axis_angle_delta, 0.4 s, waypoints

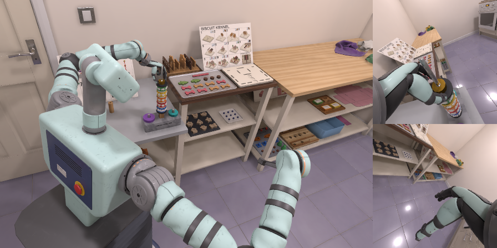R 430 -498 268, 0 0 -100, 100 0 0, 81, tips 13 -10 103, 18 89 104, 3 90 105. L 578 208 291, -5 -36 -93, -98 20 -2, 24, tips 13 -14 105, 12 -64 105, 6 -37 54. Base. Camera -211 -526 942, 62 43 -65, 62 -78 8

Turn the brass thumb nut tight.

right position: 0.0 0.0 0.0; thumb: 0.0 0.0 0.0; index: 0.0 0.0 0.0
left position: -0.1 -0.1 0.0; rotation: 0.01 -0.01 1.00 42.6; gripper: 2.7; thumb: -0.1 0.2 0.0; index: 0.0 -0.3 0.0; middle: -0.1 0.1 0.8
base: 0.0 0.0 0.0
